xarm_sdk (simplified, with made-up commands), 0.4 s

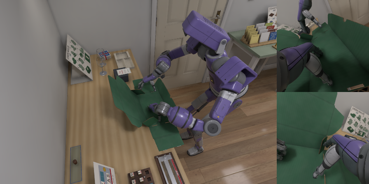R 488 -122 876, 8 18 -98, 94 -33 2, 96, tips 16 -12 123, 20 103 125, 4 106 125, -13 107 122. L 486 76 815, 1 -2 -100, -13 99 -2, 96, tips 16 11 123, 21 -101 125, 5 -99 124, -12 -102 122. Base. Camera 781 787 1820, -17 -68 -71, -97 26 -2
right.set_servo_cartesian([488.4, -122.0, 876.1, 179.0, -11.0, 71.0])
right.set_gripper_position(850)
right.move_thumb(15.5, -11.9, 123.1)
right.move_index(20.2, 102.6, 125.2)
right.move_middle(4.4, 106.1, 124.9)
right.move_ring(-12.5, 107.0, 121.5)
left.set_servo_cartesian([486.3, 75.9, 814.6, -178.7, 0.4, -172.7])
left.set_gripper_position(846)
left.move_thumb(15.5, 10.6, 123.4)
left.move_index(21.3, -100.8, 125.4)
left.move_middle(5.3, -99.3, 123.8)
left.move_ring(-12.1, -102.1, 121.8)
base.move(0.0, 0.0, 0.0)

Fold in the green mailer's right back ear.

right.set_servo_cartesian([509.8, -96.8, 842.1, 171.3, -2.6, 83.9])
right.move_thumb(15.4, -12.1, 123.7)
right.move_index(21.4, 106.7, 123.9)
right.move_middle(4.5, 106.2, 124.9)
right.move_ring(-12.6, 106.7, 121.6)
left.set_servo_cartesian([485.4, 78.7, 798.5, -179.7, -0.5, -172.6])
left.set_gripper_position(818)
left.move_thumb(14.6, 6.1, 124.6)
left.move_index(21.3, -101.2, 125.3)
left.move_middle(4.1, -100.7, 125.6)
base.move(0.0, -0.1, 0.0)
